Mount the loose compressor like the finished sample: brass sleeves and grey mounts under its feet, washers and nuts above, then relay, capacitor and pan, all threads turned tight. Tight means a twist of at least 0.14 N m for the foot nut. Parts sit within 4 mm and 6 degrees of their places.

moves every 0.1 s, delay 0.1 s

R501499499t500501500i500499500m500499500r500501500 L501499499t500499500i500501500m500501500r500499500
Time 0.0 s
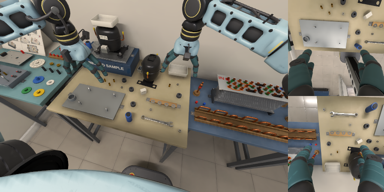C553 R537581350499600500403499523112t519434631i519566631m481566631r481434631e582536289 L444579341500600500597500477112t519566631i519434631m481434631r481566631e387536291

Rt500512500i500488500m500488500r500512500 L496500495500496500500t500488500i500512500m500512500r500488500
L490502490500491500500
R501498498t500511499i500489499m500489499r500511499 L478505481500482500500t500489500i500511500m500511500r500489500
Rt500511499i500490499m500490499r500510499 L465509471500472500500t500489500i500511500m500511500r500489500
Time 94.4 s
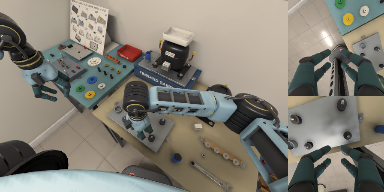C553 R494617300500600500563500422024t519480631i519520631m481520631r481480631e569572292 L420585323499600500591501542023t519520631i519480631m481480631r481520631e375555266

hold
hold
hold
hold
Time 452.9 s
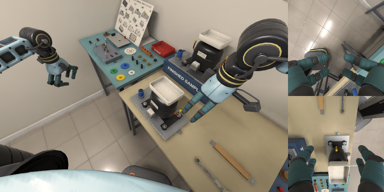C553 R549582305494600506419499441106t519439632i519561631m481561632r481439631e614526257 L404608357500600500533500594028t519522609i519478609m481478609r481522608e381551284

hold
hold
hold
R501500498499500500500
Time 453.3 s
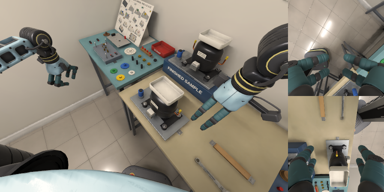C553 R553582300494600506419499441106t519439632i519561631m481561632r481439631e618527251 L404608357500600500533500594028t519522609i519478609m481478609r481522608e381551285

hold
hold
hold
hold
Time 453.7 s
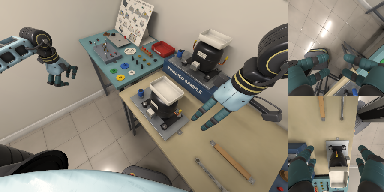C553 R553582300494600505419498441106t519439632i519561631m481561632r481439631e618527251 L405608357500600500533500594028t519522609i519478609m481478609r481522608e381551284

hold
hold
hold
hold
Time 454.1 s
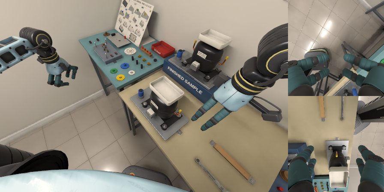C553 R553582300495600505419498441106t519439632i519561631m481561632r481439631e618527251 L405608357500600500533500594028t519522609i519478609m481478609r481522608e381551284

hold
hold
hold
hold
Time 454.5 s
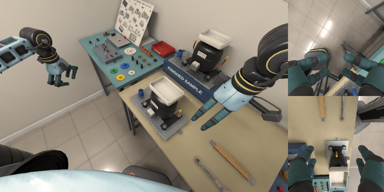C553 R553582300495600505419498441106t519439632i519561631m481561632r481439631e618527251 L405608357500600500533500594028t519522609i519478609m481478609r481522608e381551284

done
